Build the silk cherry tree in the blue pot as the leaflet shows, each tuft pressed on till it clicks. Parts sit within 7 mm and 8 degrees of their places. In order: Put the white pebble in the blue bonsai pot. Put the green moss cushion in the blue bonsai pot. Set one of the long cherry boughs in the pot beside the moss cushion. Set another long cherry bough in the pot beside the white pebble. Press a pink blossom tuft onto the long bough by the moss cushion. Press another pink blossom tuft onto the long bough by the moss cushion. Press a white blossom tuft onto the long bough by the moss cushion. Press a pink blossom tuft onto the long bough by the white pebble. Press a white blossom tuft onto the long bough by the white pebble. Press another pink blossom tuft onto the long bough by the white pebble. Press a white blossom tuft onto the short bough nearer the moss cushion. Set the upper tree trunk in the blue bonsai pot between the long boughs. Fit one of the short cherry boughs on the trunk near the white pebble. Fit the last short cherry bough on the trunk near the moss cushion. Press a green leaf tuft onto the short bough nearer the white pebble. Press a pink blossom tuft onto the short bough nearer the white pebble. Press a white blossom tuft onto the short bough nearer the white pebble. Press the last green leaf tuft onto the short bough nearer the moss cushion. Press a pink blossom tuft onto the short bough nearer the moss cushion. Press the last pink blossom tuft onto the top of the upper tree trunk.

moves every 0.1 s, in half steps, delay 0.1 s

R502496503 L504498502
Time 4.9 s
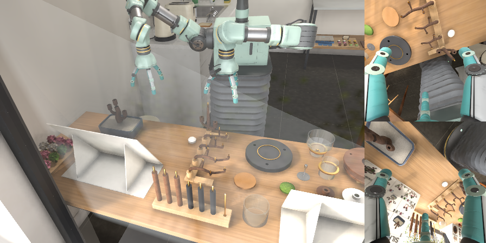C535 R452639525500600500598500482142t500418647i571541647m429541647e444558592 L535638492500600500402500518142t500582647i571459647m429459647e605587495

hold
R500496503
R498496504497502500500
R493494507496506501500
R491490511494508499500
R488488514493508497500
R484488516493510497500
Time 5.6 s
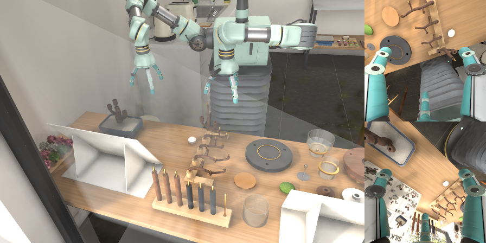C535 R451639525501600498598499479142t500418647i571541647m429541647e444558594 L535638492500600500402500518142t500582647i571459647m429459647e605587495

R481490518490512497500
R480490520490514497500
R480490520487514495500e480530544
R478492521487514495500e478536548
R479494522485516493500e476542549
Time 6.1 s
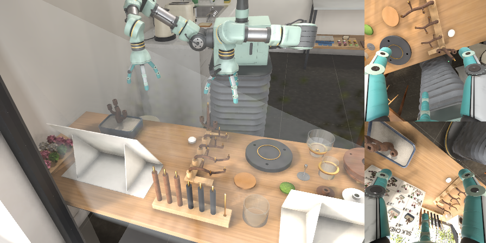C535 R446637529503599490595494471142t500418647i571541647m429541647e441562603 L535638492500600500402500518142t500582647i571459647m429459647e605587495

R481496521487516492500e478544548
R486498518485516489500e478550545
R489502515485514489500e477558544
R493506510483514487500e476564542
R497508507483512487500e476570535 L501496502
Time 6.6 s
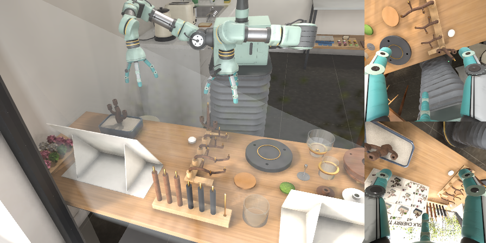C535 R441637532509597478590483461142t500418647i571541647m429541647e435573616 L535638492500600500402500518142t500582647i571459647m429459647e605587495

R502510499482512486500e475574527
R509510491482510486500e476576517
R516510484484508484500e475578506
R524508478484504484500e475582496
R529508472484502484500e476582487
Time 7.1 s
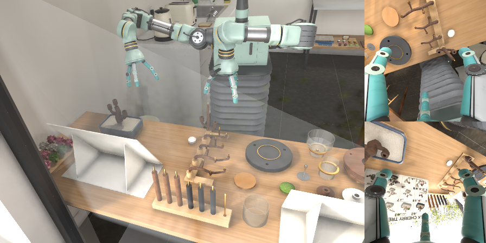C535 R442639530519591463583465456142t500418647i571541647m429541647e429593622 L535638492500600500402500518142t500582647i571459647m429459647e605587495

R536506467485498486500e477582475
R540506464488496487500e478578466
R549508462492494486500e479572451
R555510463498490487500e483562446
R560512467502486489500
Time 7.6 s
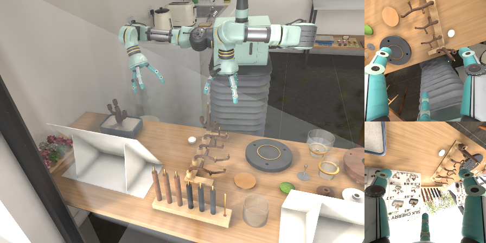C535 R450641523529585455579453461142t500418647i571541647m429541647e426606618 L535638492500600500402500518142t500582647i571459647m429459647e605587495

R562514473505484494500e488546432
R564514476509482496500e492534430 Le496500501
R565512481512482499500e494522423
R564510483514480502500e496508419 Le496504501
R566506485516478506500e500498414
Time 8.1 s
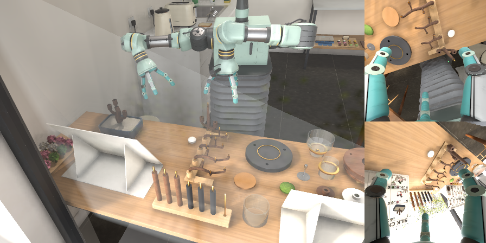C535 R463645517538585463580450468142t500418647i571541647m429541647e423615604 L535638492500600500402500518142t500582647i571459647m429459647e605587495

R555502488516480508500e503488422 Le497500500
R550498491515480511500e505480425 Le498498501
R543496494516482516500e508470433
R536492499516484518500e511464436
R530486501514488520500e512460442
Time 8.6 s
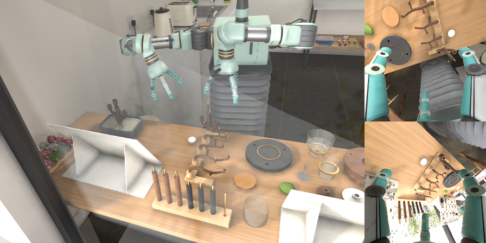C535 R475647514536591480588460476142t500418647i571541647m429541647e424612587 L535638492500600500402500518142t500582647i571459647m429459647e605586495

R526484501512490521500e515458445
R518484502511490522500e515456452
R514482502511492522500e515452460
R509482506510494520500e517452466
R506480505508496521500e516454471
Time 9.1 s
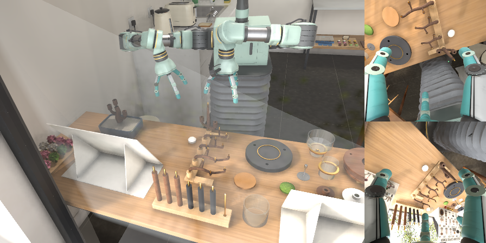C535 R480644515522597492595477481142t500418647i571541647m429541647e427603575 L535638492500600500402500518142t500582647i571459647m429459647e605586495

R503482508507496520500e517458476
R502482506506498518500e516460478
R500482507506500515500e514466482
R499482506505500514500e514468485
R499486506504500512500e510474490
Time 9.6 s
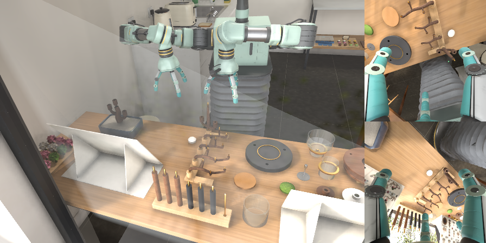C535 R480641516508600498598492482142t500418647i571541647m429541647e431593571 L535638492500600500402500518142t500582647i571459647m429459647e605586495

R498488504503500510500
R500490503501500509500
hold
R502496503
hold
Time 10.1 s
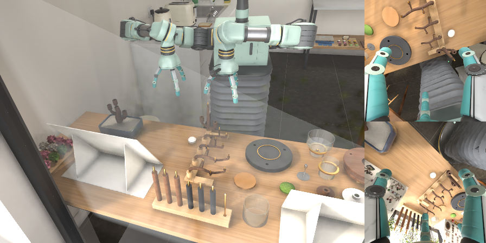C535 R478639517500600500598500482142t500418647i571541647m429541647e433588569 L535638492500600500402500518142t500582647i571459647m429459647e605586495

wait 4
R505494504
hold
hold
R504496502
hold
hold
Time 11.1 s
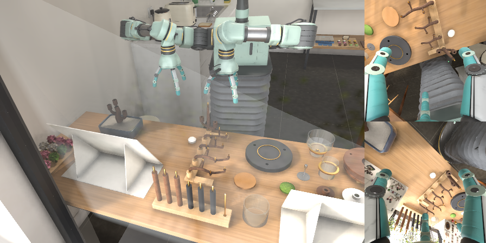C535 R479638517500600500598500482142t500418647i571541647m429541647e433588569 L535638492500600500402500518142t500582647i571459647m429459647e605586495

L520498493500498500500
L537496483500494500500
L563496467500488500500
L579496459500482500500
L596498446500478500500
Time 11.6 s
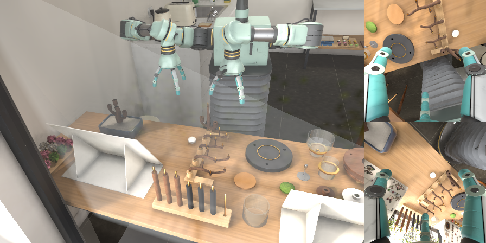C535 R479638517500600500598500482142t500418647i571541647m429541647e433588569 L542637488500600500401500513142t500582647i571459647m429459647e610586494

L606500442500474500500
L611502438500472500500e594514497
L610506441500472500500e589516500
L601512445500476500500e578518503
L587516453500480500500e564518503
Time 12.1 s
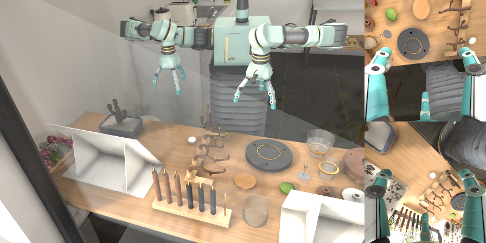C535 R479638517500600500598500482142t500418647i571541647m429541647e433588569 L566638475500600500400500492142t500582647i571459647m429459647e631588493

L560520467499486498500
L539522479499490498500
L519516492
hold
hold
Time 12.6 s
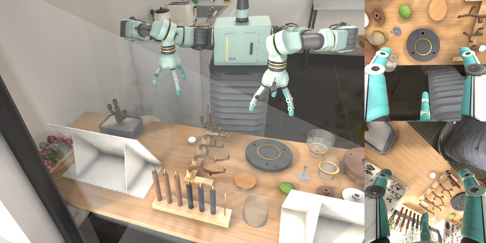C535 R479638517500600500598500482142t500418647i571541647m429541647e433588569 L577643468500600500401500483142t500582647i571459647m429459647e642592494

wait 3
L505496504
hold
hold
L502496503
hold
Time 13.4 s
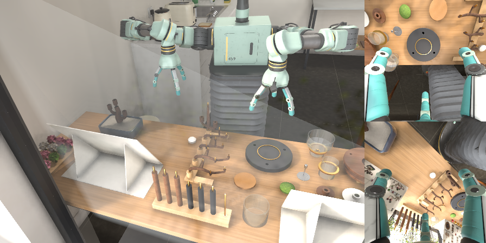C535 R479638517500600500598500482142t500418647i571541647m429541647e433588569 L577643469500600500401500483142t500582647i571459647m429459647e642592494

hold
B500500499
B502497490
B504493473
B506488455
L494498502500500500500 B508485442
B509483437
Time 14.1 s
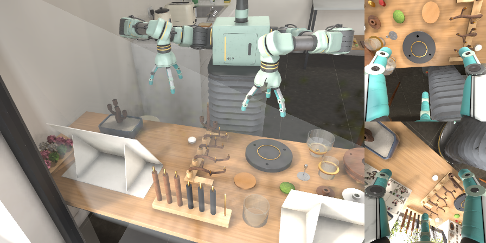C535 R472638522500600500597500475142t500418647i571541647m429541647e428588578 L566643468500600500400500490142t500582647i571459647m429459647e632592488

B509484439
L502498503 B507487449
B505491465
B502496484
hold
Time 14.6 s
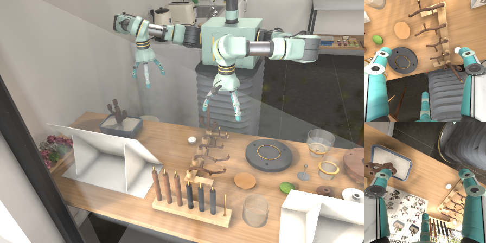C535 R449638541500600500590499457142t500418647i571541647m429541647e419588603 L531643469500600500400500510142t500582647i571459647m429459647e602592476

hold
hold
hold
hold
hold
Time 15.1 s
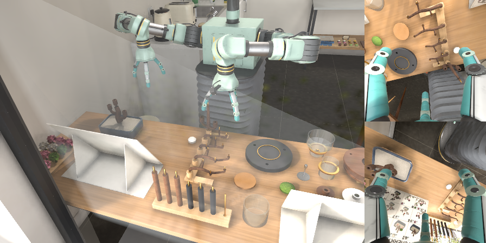C535 R450638541500600500590500457142t500418647i571541647m429541647e419588604 L531643469500600500401500510142t500582647i571459647m429459647e601592476

hold
hold
R516506491500494500500t500504500i497498500m503498500
R528518480500484500500t500512500i490494500m510494500
R546536467500472500500t500512500i490494500m510494500
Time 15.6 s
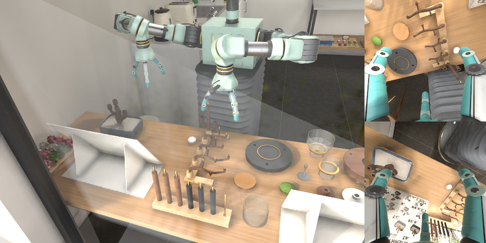C535 R450638541500600500590500457142t500419647i570540647m430540647e419588604 L531643469500600500401500510142t500582647i571459647m429459647e601592476

R559548458500460500500t500509499i491495499m509495499
R572560449500448500500t500506500i491495500m509495500
R579566441500440500500t500505500i490495500m510495500
R582570439500432500500t500506500i490494500m510494500
R582572439500428500500t500507500i490494500m510494500
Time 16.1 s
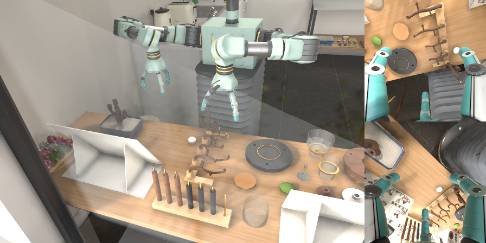C535 R463650531500600500599500489110t500435647i554531647m446531647e421591587 L531643469500600500401500510142t500582647i571459647m429459647e601592476

R581574442497426500500t500507500i490494500m510494500
R580576443497426500500t500508500i490494500m510494500
R578578444497426500500t500508500i490494500m510494500
R575580444500428500500t500509500i491495500m509495500e555536402
R572582446500430500500t500509500i495497500m505497500e555536412
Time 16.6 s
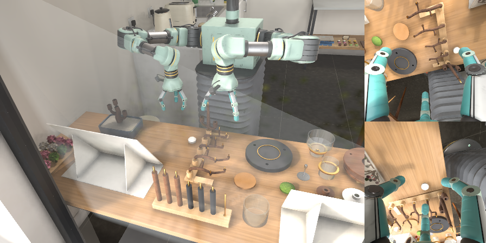C535 R481668517500600500589500545078t500447647i538522647m462522647e430598564 L531643469500600500401500510142t500582647i571459647m429459647e601592476

R569582448500436500500t500511500i496498500m504498500
R557578456497446500500t500501500
R544570469497456500500t500507499i488493497m512493497
R528556480497470500500t500504500i499500500m501500500
R516540491499480498500t500505500i502501500m498501500
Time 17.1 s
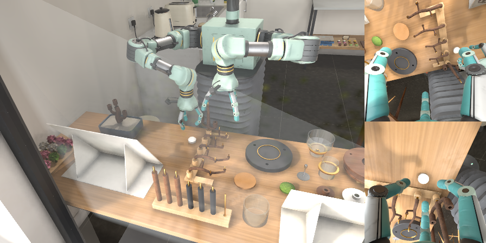C535 R495686506500600500559500581058t500457647i530517646m470517646e442607547 L531643469500600500401500510142t500582647i571459647m429459647e601592476

R508524497500490500500t500503500m495503501
R503512500500494500500
Rt500501500
hold
R500498503
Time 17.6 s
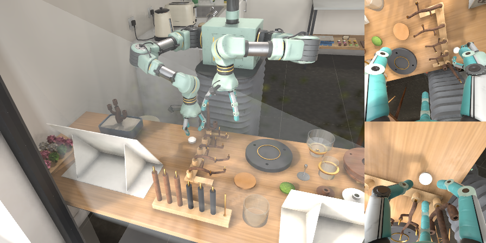C535 R497693505500600501550500587057t500463646i531518646m469518647e444611544 L531643469500600500401500510142t500582647i571459647m429459647e601592476

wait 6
R497498502
hold
hold
hold
R500512503
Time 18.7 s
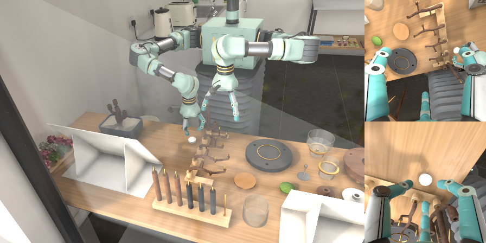C535 R497693505500600500550500586057t500463647i531518646m468518647e443611545 L531643469500600500401500510142t500582647i571459647m429459647e601592476

R498526504
R496544505
R498550504
R500554503
R501550502
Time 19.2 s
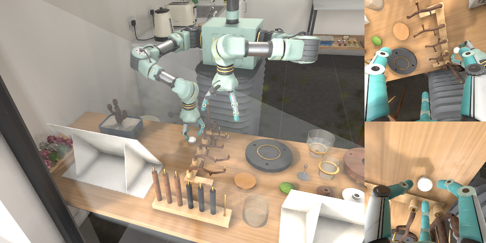C535 R496701505500600500550500586057t500463647i532518646m468518647e443615545 L531643469500600500401500510142t500582647i571459647m429459647e601592476

R500538503
R500526503
R500514503
R501510502
hold
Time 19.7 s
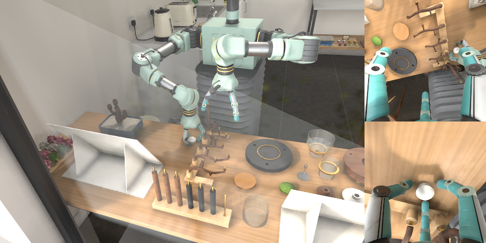C535 R496709505500600500550500586057t500463647i532518646m468518647e444622544 L531643469500600500401500510142t500582647i571459647m429459647e601592476

hold
hold
Rt500504500i497498500m504498500
Rt500505500i496498500
Rt500505500i496498500m504497500
Rt500505500i496498500m504497500
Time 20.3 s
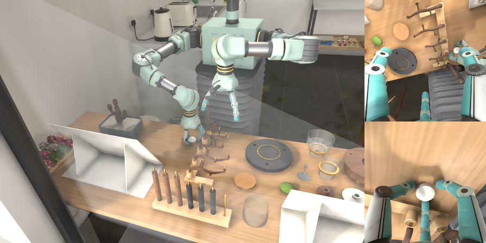C535 R496709505500600500550500586050t500467647i529517646m471517647e444622544 L531643469500600500401500510142t500582647i571459647m429459647e601592476

Rt500505500i496498500m504497500
Rt500505500i496498500m504498500
Rt500505500i496498500m504498500
Rt500505500i496498500m505498500
Rt500499500i496498500m501500500
Rt500502499i498498499m504498498
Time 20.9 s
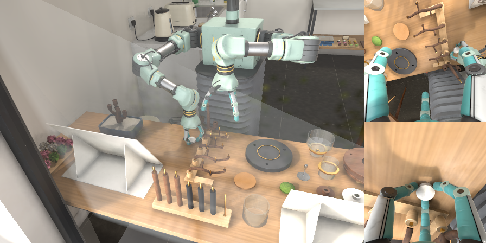C535 R496709505500600500550500586037t500475647i523514647m477514647e444622544 L531643469500600500401500510142t500582647i571459647m429459647e601592476

Rt500507497i493495497m509494496
Rt500509497i491495496m511493496
Rm509494496
hold
R500494503
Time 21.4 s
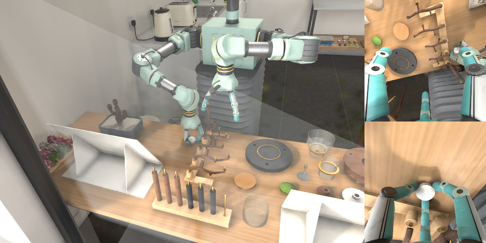C535 R496709505500600500550500586035t500475646i522513646m478513646e444622544 L531643469500600500401500510142t500582647i571459647m429459647e601592476

R500482503
R500466503
R495446503497500500500
R487428509
R468412518
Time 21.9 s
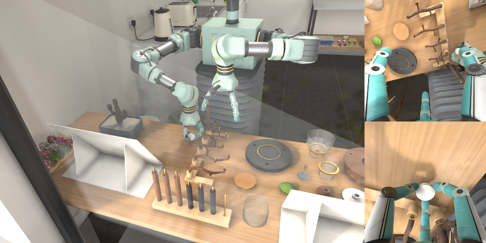C535 R495703506500600499550501586035t500475646i522513646m478513646e443619545 L531643469500600500401500510142t500582647i571459647m429459647e601592476

R448402527498500501500t500508497i490495496m510493496
R431404534t500509496i489494495m511493495
R418410539498500501500t500511496i488493495m512492495
R409420545497500500500i487492494m513492494
R403428547
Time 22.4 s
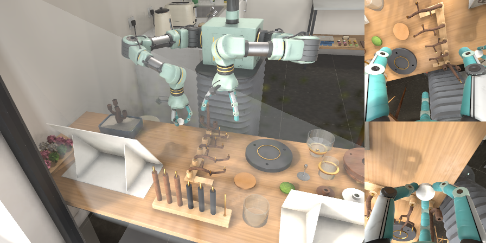C535 R479681513500600497550503586034t500475646i522513646m478513646e431602561 L531643469500600500401500510142t500582647i571459647m429459647e601592476

R400436549497500500500e451458604
R396442550498500501500
R394446551
R394450551498500501500
R391452551
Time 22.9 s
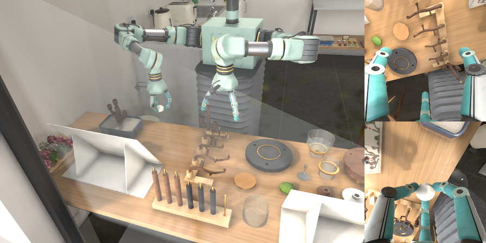C535 R458669522500600495550504586034t500475646i522513646m478513646e422596581 L531643469500600500401500510142t500582647i571459647m429459647e601592476

R391456551497500502500
R390460552497500502500
R390462552
R388466553498498501500
R388468553498498501500
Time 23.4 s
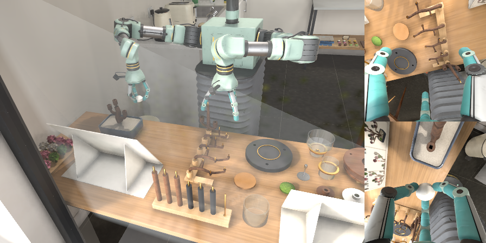C535 R432660533500600493550506586034t500475646i522513646m478513646e417595604 L531643469500600500401500510142t500582647i571459647m429459647e601592476

R389472555498500501500
R389472555497500502500e501506553
R388476553e503506545
R390480552497500502500e502504530
R399488548498500501500
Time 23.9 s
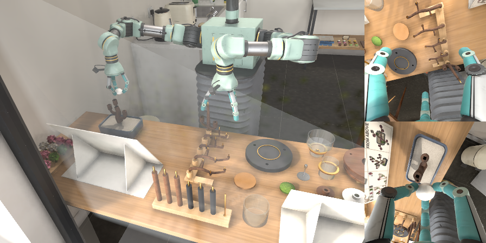C535 R406655545499600490549509587034t500475646i522513646m478513646e416597620 L531643469500600500401500510142t500582647i571459647m429459647e601592476

R414494542
R436500531
R459506522
R479506512
hold
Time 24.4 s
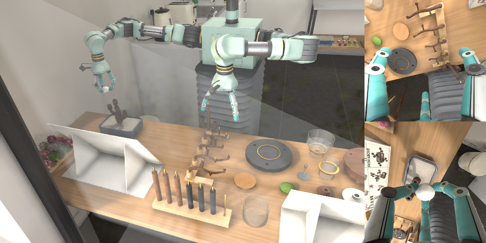C535 R389655552500599490549509586034t500475646i522513646m478513646e416599624 L531643469500600500401500510142t500582647i571459647m429459647e601592476

hold
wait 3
R504494499
R507494500
hold
Ri488491495m512491495
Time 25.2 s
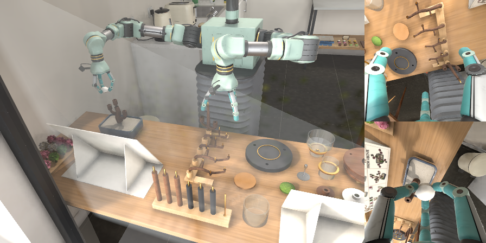C535 R388655552499599490549509586034t500475646i522513646m478513646e416600624 L531643469500600500401500510142t500582647i571459647m429459647e601592476

hold
hold
R503512500
R503532500
R506558501
R506574501
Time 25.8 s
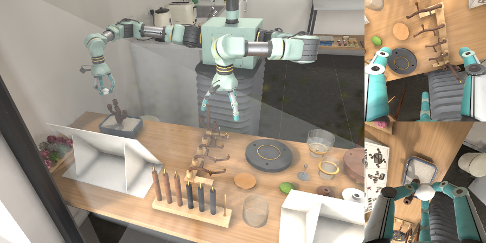C535 R389659552499599490549509586034t500475646i522513646m478512646e416600624 L531643469500600500401500510142t500582647i571459647m429459647e601592476

R507586500
R506590498498500501500t500510496i489493495m511492496
R506582498t500512495i488492494m512492494
R505570497
R507558495
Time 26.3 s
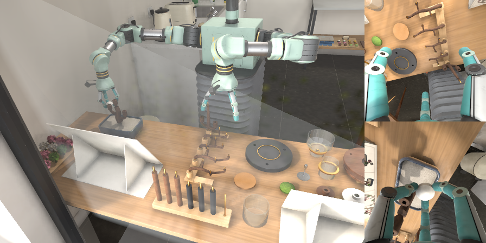C535 R389679552499599490549509586034t500475646i522513646m478512646e415607623 L531643469500600500401500510142t500582647i571459647m429459647e601592476

R505554494t500511496m512492495
R505546494t500509496i490493495m510493496
R504540495t500508497i493494496m508494497
R505530497i493494497
R506526498m508494497
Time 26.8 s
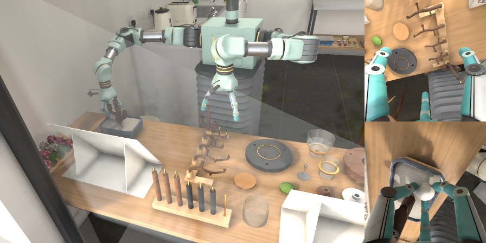C535 R390692550499599490549510586035t500475646i522513646m477512646e415611620 L531643469500600500401500510142t500582647i571459647m429459647e601592476

R506522498
R506518498
R504512499
hold
hold
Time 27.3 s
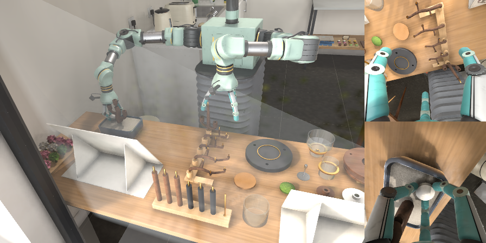C535 R391696550499599489549510586035t500475646i522513646m477512646e414613618 L531643469500600500401500510142t500582647i571459647m429459647e601592476

hold
Rt500506498i494495498m506495498 L514506492t500496500i496502500m504502500
Rt500502499i498498499m502498499 L528514480t500488500i489506500m511506500
Rt500499500i501500500m499500500 L546526465500502500500t500488500i490506500m510506500
Rt500498500i502501500m498501500 L558534454t500491500i491506500m509506500
Rt500497500i503502500m497502500 L572544443t500494500i491506500m509506500
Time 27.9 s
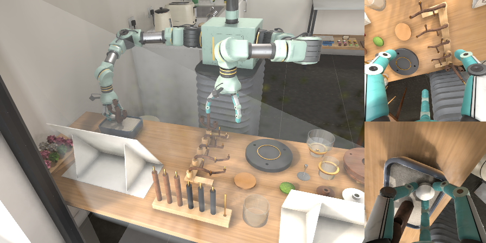C535 R391696550499599489549510586037t500473646i523513646m477513647e414613618 L534645466500600500401500510126t500571647i561464647m439464647e605593476

R502492503 L579550436500502500500t500495500i490505500m510505500
R501478504t500498500 L584556432t500495500i490505500m510505500
R499460506m499501500 L584556432500504500500t500493500i490505500m510505500
R499444506t500499500 L584558435498504501500t500492500i490506500m510506500
R499438508t500499500 L584560435498504501500t500492500i492505500m508505500
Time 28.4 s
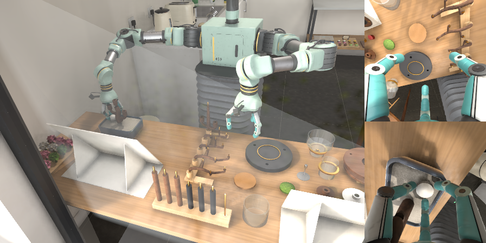C535 R390693550499599489549510586044t500470647i526515646m474515647e415612620 L552657452500600501401500512098t500562647i547472647m453472647e618600476

R499434508i501501500 L583562433t500492500i496503500m504503500
R499434508 L583564433500504500500t500491500i497502500m503502500
R500434507e502476503 L579564436t500491500
R503432505 L578566437500504500500t500496499i490506498m510506498
R509424499502496499500 L575570439t500498500i499500500m501500500
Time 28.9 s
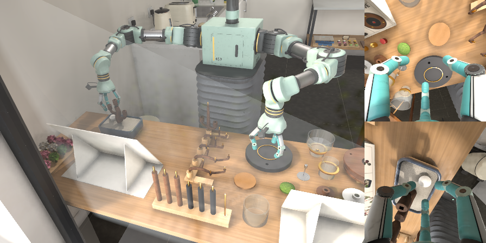C535 R390679551499599489549510586046t500469647i527516646m473515647e415608623 L570672437500600501401499515076t500548647i539477647m461477647e628608477

R519416492502492499500 L571570444497502500500t500499500i502499500m498499500
R535406477502486499500 L561568454497502500500
R554402466503484500500 L546560465
R569402456503482500500 L531548478
R579406449503480500500 L516534488498502501500
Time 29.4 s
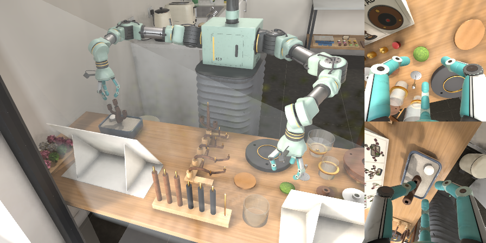C535 R395661548500599490543509590046t500469647i527516646m473515647e416602622 L585687425500600500401500517073t500545647i538478647m462478647e631617477

R585412447504478499500 L508520497
R588416444504478499500e512440437 L503512500
R590420443504476499500e517434431
R590424440503476500500
R595428440503476500500
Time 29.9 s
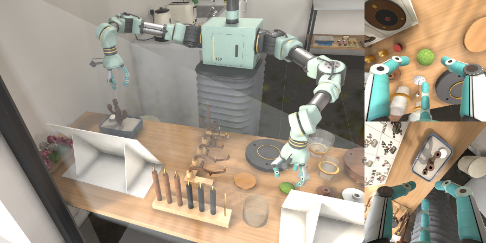C535 R414641536501600493528507596046t500469647i527516646m473515647e418589611 L587693423499600500402499518073t500545647i539478646m461478646e631620477

R596430439503476500500
R596432439503476500500
R595434437503476500500
R597436436503476500500
R599438436503476500500 L501496502
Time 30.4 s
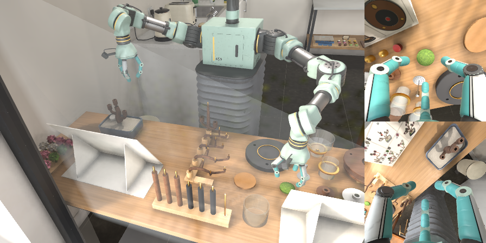C535 R435626522501600496509504600046t500469647i527516646m473515647e425576595 L587693423499600500402499518073t500545647i539478646m461478646e631620477

R599440436503476500500
R599444436503478500500
R599448436501480502500
R599452436501482502500
R591458442501482502500
